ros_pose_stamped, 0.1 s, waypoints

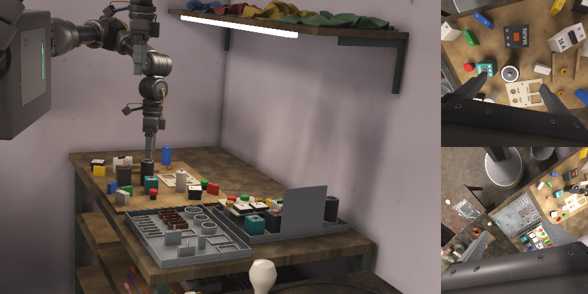R 382 60 451, 0 0 -100, 0 100 0, 110. L 390 445 127, -1 -6 -100, 3 100 -6, 110. Camera 514 -1391 628, 6 97 -25, 100 -4 7
right_pose: {position: {x: 0.3820, y: 0.0600, z: 0.4505}, orientation: {x: 0.001, y: -1.000, z: 0.000, w: 0.000}}
right_gripper: {position: 0.1100}
left_pose: {position: {x: 0.3899, y: 0.4454, z: 0.1269}, orientation: {x: -0.017, y: -0.999, z: 0.029, w: 0.003}}
left_gripper: {position: 0.1100}

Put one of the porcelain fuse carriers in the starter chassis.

right_pose: {position: {x: 0.3819, y: 0.0602, z: 0.4503}, orientation: {x: 0.001, y: -1.000, z: 0.000, w: 0.000}}
left_pose: {position: {x: 0.3951, y: 0.4504, z: 0.1309}, orientation: {x: -0.023, y: -1.000, z: 0.007, w: 0.000}}
